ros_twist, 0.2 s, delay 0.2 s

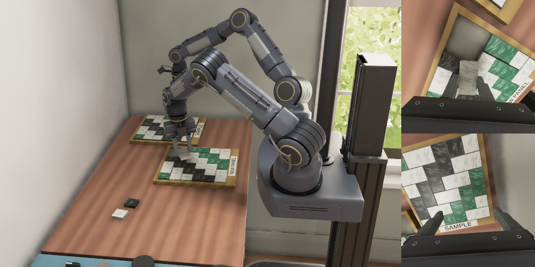R 523 -449 112, 0 0 -100, -17 -99 0, 110. L 457 -110 65, -11 1 -99, -93 -37 9, 39. Base. Camera 189 1340 864, 12 -89 -44, -99 -13 -2

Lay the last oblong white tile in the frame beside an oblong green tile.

right_twist: {linear: {x: 0.000, y: 0.000, z: 0.000}, angular: {x: 0.00, y: 0.00, z: 0.00}}
right_gripper: {position: 0.110}
left_twist: {linear: {x: 0.013, y: -0.084, z: -0.027}, angular: {x: -0.04, y: 0.01, z: -0.48}}
left_gripper: {position: 0.029}
cmd_vel: {linear: {x: 0.000, y: 0.000}, angular: {z: 0.00}}
